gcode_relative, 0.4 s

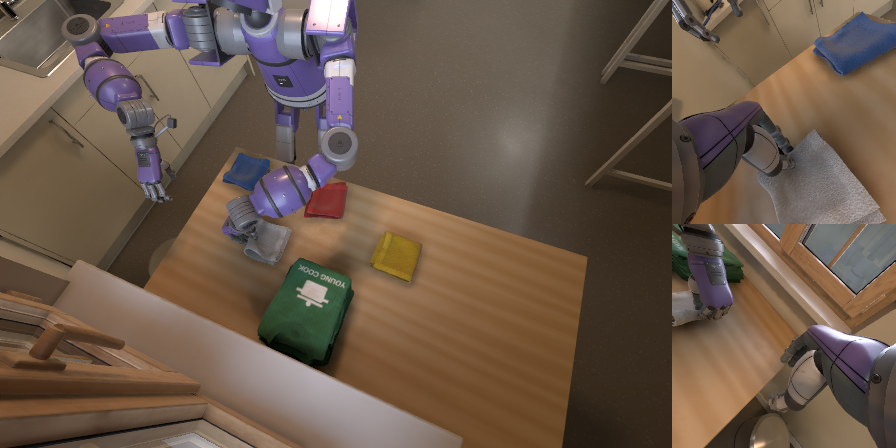R 463 -247 982, 0 0 -100, 99 17 0, 55, tips 15 12 124, 21 81 125, 4 82 125, -12 82 122. L 528 -11 864, 3 20 -98, 14 97 20, 3, tips 15 -31 125, 21 -50 126, 4 -49 126, -12 -47 121. Base. Camera 887 414 1816, -41 -16 -90, -20 98 -8

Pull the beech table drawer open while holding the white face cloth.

T2 G91 G1 X-0.2 Y4.5 Z12.8 A-1.5 B0.3 C0.1 S0.0
T2 M100 (thumb) 1.0 -1.3 0.0
T2 M100 (middle) 0.6 1.4 -1.0
